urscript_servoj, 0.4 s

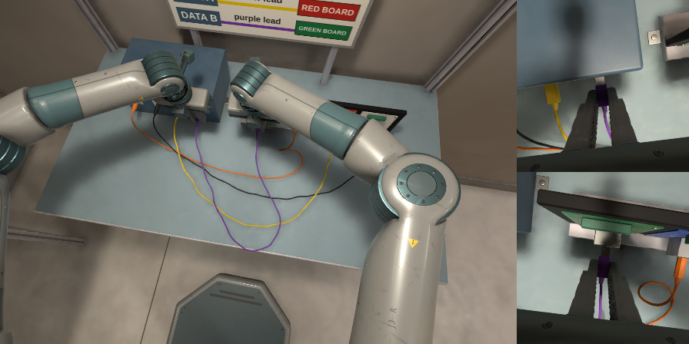R joints 95 12 -102 74 -92 75 -118, 738 -17 80, 18 1 -98, 2 -100 -1, 15. L joints 93 29 -97 84 -97 78 -123, 737 163 79, 20 0 -98, 0 -100 0, 15. Torso joints 689. Base. Camera 364 -97 769, 32 7 -94, 18 -98 -2
servoj([1.6602, 0.2074, -1.7784, 1.2934, -1.6003, 1.3162, -2.0559]) # right
rq_move(225) # right
servoj([1.6148, 0.5056, -1.6946, 1.4680, -1.6907, 1.3556, -2.1549]) # left
rq_move(226) # left
set_torso([0.689])
set_base([0.000, 0.000, 0.0000])

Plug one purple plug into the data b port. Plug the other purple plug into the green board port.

servoj([1.6487, 0.1799, -1.7726, 1.2040, -1.5906, 1.3164, -2.1178]) # right
rq_move(255) # right
servoj([1.6078, 0.4763, -1.6905, 1.3872, -1.6822, 1.3507, -2.2070]) # left
rq_move(255) # left
